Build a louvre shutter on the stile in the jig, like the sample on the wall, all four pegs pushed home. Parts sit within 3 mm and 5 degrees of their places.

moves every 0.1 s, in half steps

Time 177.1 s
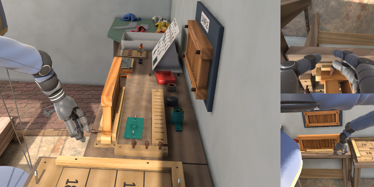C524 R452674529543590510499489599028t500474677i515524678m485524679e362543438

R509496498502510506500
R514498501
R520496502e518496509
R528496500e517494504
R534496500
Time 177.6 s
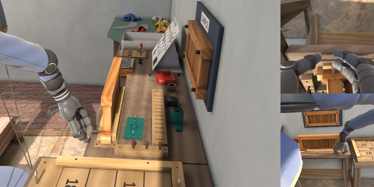C524 R456675528542590510502489599027t500474677i515524678m485524678e366542439

R533496502
R533496502
R530496501
R526496500
R518496500
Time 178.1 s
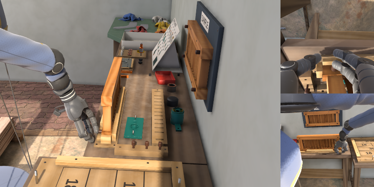C524 R461675529541591510501489599027t500474677i515524678m485523677e370543441

R516496500
R516496500500504497500
hold
hold
R502490499
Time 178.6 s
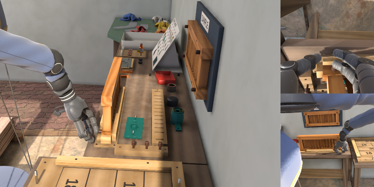C524 R460675528542590510501489599027t500474677i515524678m485524678e369543441

R485484497m500501502
R462476492506508501500m500500501
R446468485513514503500e436482473
R455466477524522504500m500499499e422482469
R474466469534532506500
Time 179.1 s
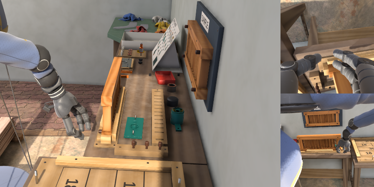C524 R451668524542590516515476596028t500474677i515524678m485524679e357540435

R492466462546544508500
R502464459556550511500
R504464455559554511500
R506464454559554511500
R511466457557554510500
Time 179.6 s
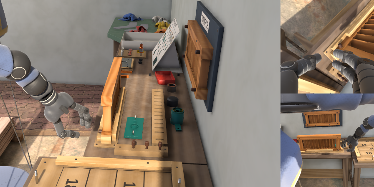C524 R453659513546580538559440555027t500474677i515524678m485524678e333538429

R519468461557554510500
R530474467557554510500
R545482473556552508500
R561494486550546507500
R577502496545542507500e550514507
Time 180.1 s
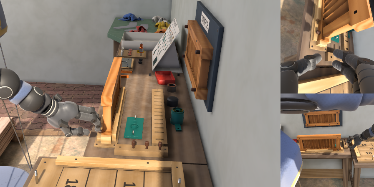C524 R466654506560563549576436489027t500474677i515524678m485524678e326540428

R596510506539538506500
R608518514535534505500
R610524520532532504500
R606524518529532504500
R583530519523524502500e578542528
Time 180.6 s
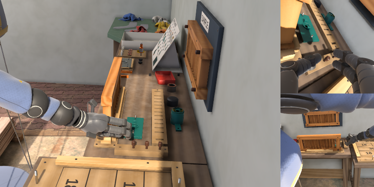C524 R494660509571552548570451448027t500474677i515524678m485524678e348548433

R559534521513516500500
R535530517504508499500
R516522513
R505510506
hold
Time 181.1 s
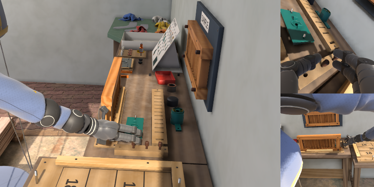C524 R502667511573550546568453443027t500474677i515524678m485524678e358554437

hold
R498498504500500500500
Rt500504500i500496500m500496500
R498500501t500505500m500495500
R498500501t500505500i500496500m500495500
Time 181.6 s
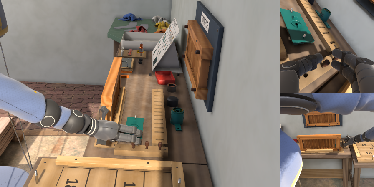C524 R502668512573550546568453443020t500478676i515521678m485521678e359555438

R498502501t500505500i500496500m500495500
R497502503t500505500i500496500m500495500
R497502503t500505500i500496500m500495500
R498500501t500505500i500495500m500495500
R498500501t500505500m500495500
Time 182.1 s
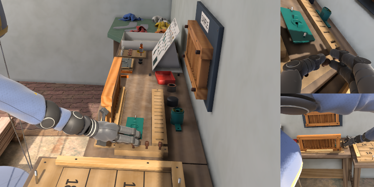C524 R502669512573550546568453443008t500485677i515515678m485515679e359555438

Rt500499500i500495500m500499499
Ri500495500
Ri500495500
Ri500495500
Rt500506498i500498499m500496499
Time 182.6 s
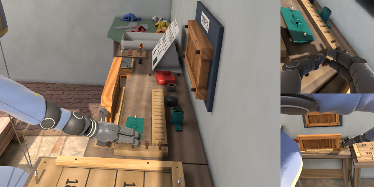C524 R502669512573550546568453443006t500483677i515508678m485515678e359555438

Rt500512496i500495497m500492497
R498494501t500520491i500489494m500485494
R498488501t500525487i500484491m500477490
R498474504m500476489
R498458504i500489494m500474488
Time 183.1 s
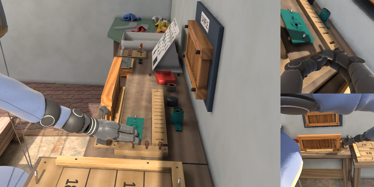C524 R502666512573550546568453443000t500490675i515500673m485516678e358555437

R497430505494496499500e485464489
R495406509487488500500e477454485
R491394520474472500500e476460486
R486396530460458502500e485470492
R483400535452452501500e497480497
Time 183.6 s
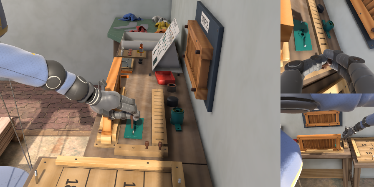C524 R499641516563560549577443472000t500490675i515500673m485515678e352545434

R481404542449448501500e522476505
R474406553445442499500
R468406565442438499500
R460412583442436496500
R450422599444434495500
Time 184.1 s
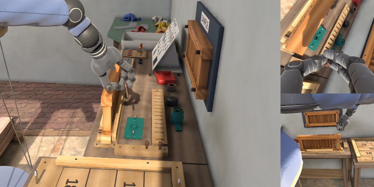C524 R490619532541582540569443544000t500490675i515500673m485515678e362535437

R440438610450436493500
R437456618455440490500e580454540
R433474623463444489500e578460544
R432486627468448490500e580470546
R429496627473450489500e579478551
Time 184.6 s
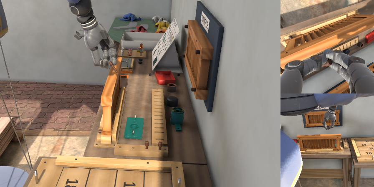C524 R473610563533590528528462588000t500490675i515500673m485515678e383524448

R430494628475452489500
R429500627475452489500
R432494624475452489500e594476578
R434504620477454488500t500521489m500473487e596476594
R439512618477456488500e596480600
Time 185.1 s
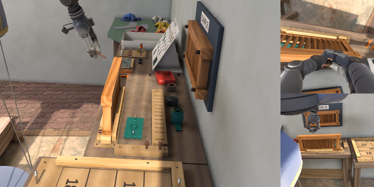C524 R455612595533592522482483597000t500490675i515500673m485515678e409516469

R449534610481460487500e590502605
R462564602484466484500
R479596585489474483500
R496614564494482484500
R505624550497488484500e526612538
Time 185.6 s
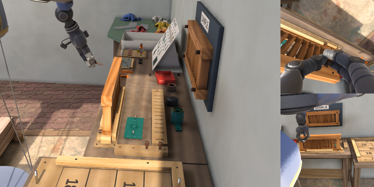C524 R449635618540589521457499590000t500490675i515500673m485515678e431528496

R509630545499490483500e513616531
R511628545499490483500e501624517
R513624541500492484500e488622507
R518608537500494487500e478620495
R521590529501496492500t500520490m500472487e471602490
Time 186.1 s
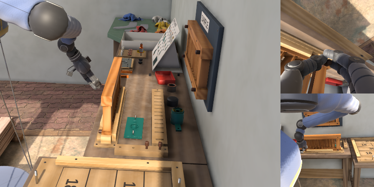C524 R453667630549584523450506586000t500490675i515500673m485515678e433558505

R522564521
R520538512
R511520507502500499500
R505506503
hold
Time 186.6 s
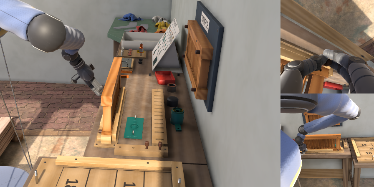C524 R457675633550583524449506586000t500489675i515499673m485515678e430568506

hold
hold
R504498507499500496500
R507498515499500490500
R510500515499500490500
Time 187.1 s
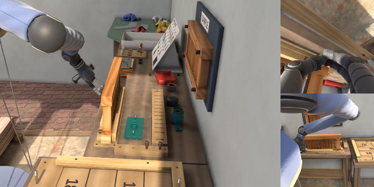C524 R458675635554581524449508586000t500489675i515499673m485515678e430569506

R510500512499500493500
R514498507
R514496504
R514496501
R516496500m500472486
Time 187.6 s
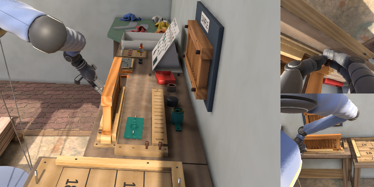C524 R462675636555580524449509586000t500490675i515500673m485515678e431569508

hold
hold
hold
R506498501t500510496i500495498m500485494
R503498500t500499500i500499500m500499500
R504498502t500498500i500501500m500501500
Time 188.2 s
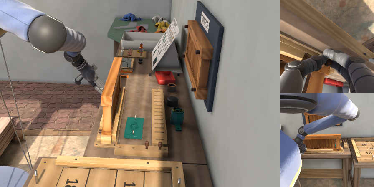C524 R462675636555580524449509586000t500489675i515500674m485516678e431569507

Rt500497500i500503500m500502500
R504496502t500497500i500504500m500503500
R501496502500502500500t500491501i500513502m500507500
R491494502503508503500t500485501i500518503m500509499e503500503
R478492502505514506500t500482502i500517503m500506499
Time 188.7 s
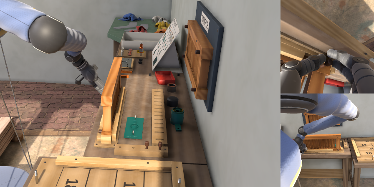C524 R462675636555580523452508587013t500482675i515512675m485523678e431569508

R467492501506526511500t500485502i500511502m500501500
R460494499508536516500t500497501i500506501
R469496494512544521500t500503500i500503501e508518535
R480498491512548524500t500505500i500502501m500499500
R488498489509542521500
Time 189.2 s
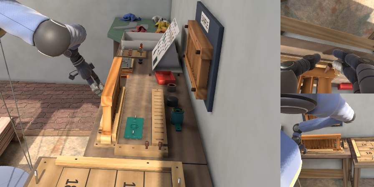C524 R455674634548587514483493598029t500473676i515523678m485525678e432575515

R491500492507534515500e514486523
R499498496503522510500e518468519
R507496499501512507500e515470511
R513498500500506503500
R521496501
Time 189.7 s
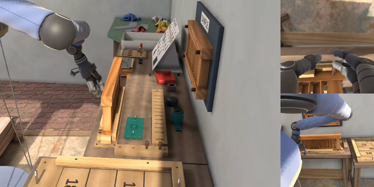C524 R455675632542590509502489599027t500475676i515524678m485524678e436570519

R528496500e499492490
R533498499
R534498500
R534498500
R530498498
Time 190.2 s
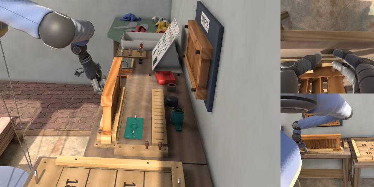C524 R462674632542590509501489599027t500475676i515524678m485524677e436569518

R526498500
Rm500500501
hold
hold
R500492497m500501502
